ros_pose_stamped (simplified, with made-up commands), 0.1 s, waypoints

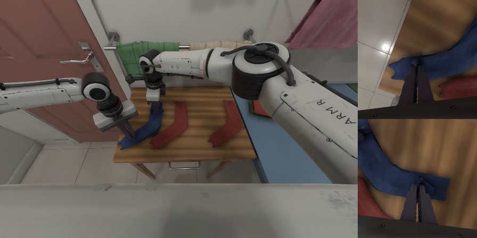R 514 112 849, 1 9 -100, 100 3 1, 5. L 372 207 849, -7 -5 -100, 57 -82 0, 4. Base. Head 0 56. Camera 141 0 1324, 56 0 -83, 0 -100 0
right_pose: {position: {x: 0.5142, y: 0.1120, z: 0.8489}, orientation: {x: -0.697, y: -0.716, z: -0.034, w: 0.029}}
right_gripper: {position: 0.0049}
left_pose: {position: {x: 0.3722, y: 0.2065, z: 0.8486}, orientation: {x: 0.953, y: 0.299, z: -0.043, w: 0.013}}
left_gripper: {position: 0.0037}
base: {forward: 0.0000, left: 0.0000, turn_left: 0.000}
head: {pan: 0.000, tilt: 0.978}

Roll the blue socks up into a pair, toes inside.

right_pose: {position: {x: 0.5096, y: 0.1173, z: 0.8425}, orientation: {x: -0.697, y: -0.716, z: -0.039, w: 0.024}}
right_gripper: {position: 0.0069}
left_pose: {position: {x: 0.3677, y: 0.2120, z: 0.8413}, orientation: {x: 0.953, y: 0.300, z: -0.042, w: 0.012}}
left_gripper: {position: 0.0001}
base: {forward: -0.0002, left: -0.0001, turn_left: 0.000}
head: {pan: -0.001, tilt: 0.975}
